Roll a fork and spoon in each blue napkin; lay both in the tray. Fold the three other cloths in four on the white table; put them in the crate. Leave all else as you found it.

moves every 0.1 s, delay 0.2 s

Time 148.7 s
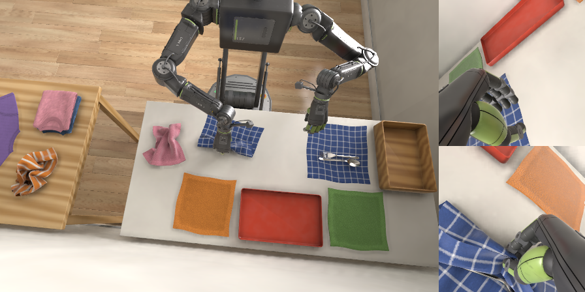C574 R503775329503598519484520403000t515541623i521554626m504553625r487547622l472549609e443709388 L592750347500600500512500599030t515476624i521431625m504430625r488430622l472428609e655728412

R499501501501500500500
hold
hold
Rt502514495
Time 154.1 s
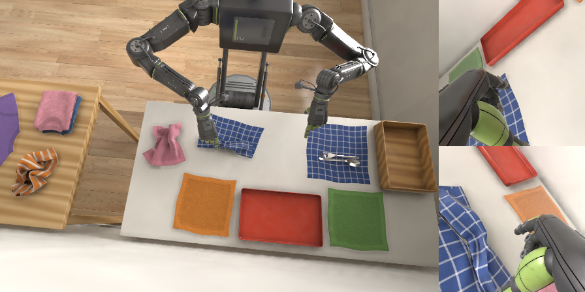C574 R487759337499600500531500405071t515488623i515605623m506543575r490540569l479539563e419703406 L592750347500600500512500599070t515512623i516396624m506457575r490460567l479461560e655728411

Rr500500498l500500498
hold
hold
Rr500501499l500500499
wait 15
R500499504500497500500t500503501i499494502 L496500501500504500500t500494501i499503501
R500499507500495500500t500511501i499481502 L492501502500508500500t500484501i499512501
R499500511500492500500t500511501 L487502503500513500500t500485501
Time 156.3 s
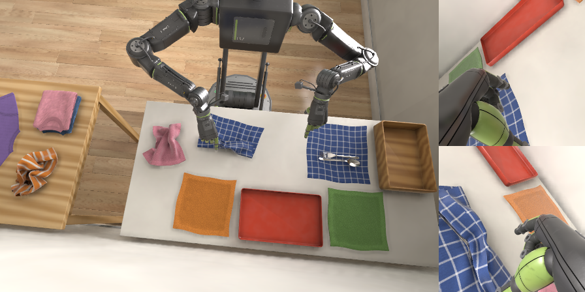C574 R487759337499600500531500405071t515488623i515605623m506543575r490540566l479539560e419703406 L592750347500600500513500599070t515512623i516396624m506457575r490460567l479461560e655728411

R499500514500490499500t500512500 L484503503500516500500t500488500i500511500
R499500515500489499500t500511500i500490500 L482504503500518500500t500488500i500510500
R499500515500489500500t500512500i500489500 L482503503500518500500t500487500i500511500
R499500515500489500500t500513500i500489500e493498509 L482503503500518500500t500488500i500510500
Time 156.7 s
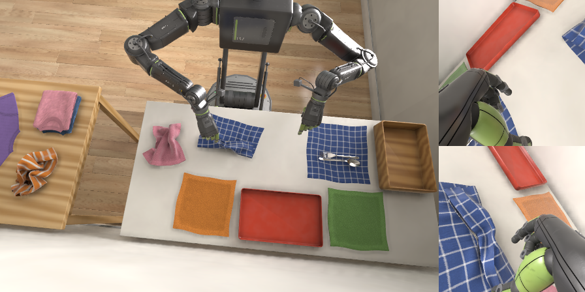C574 R487760343500600500545500411045t515504624i514585626m506543575r490540566l479539560e416703410 L585752348500600500536500593043t515493624i515413626m506457575r490460567l479461560e654730411

R499500515500489500500t500511500i500487500e494497508 L483504503500518500500t500490500i500510500
R499500515500489500500t500510500i500494500e494497508 L483504504500518500500t500491500i500512500
R500501516500489499500t500509500i500493500 L482504504500518500500t500499500i500502500
R499500515500489499500t500499500 L482503503500518500500t500493499i501510498m500500499r500500498l500499499
